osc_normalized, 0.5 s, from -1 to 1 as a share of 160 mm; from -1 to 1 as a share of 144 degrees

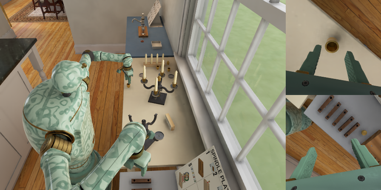R 414 -341 338, 0 0 -100, 83 -56 0, 69. L 370 546 73, -1 0 -100, -42 91 1, 47. Base. Camera 426 -672 1023, 4 74 -68, 100 -5 0

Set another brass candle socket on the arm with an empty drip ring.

[0.000, 0.000, 0.000, 0.000, 0.000, 0.000, -0.25, 0.006, -0.007, -0.242, 0.001, -0.002, 0.000, 0.14, 0.000, 0.000, 0.000]
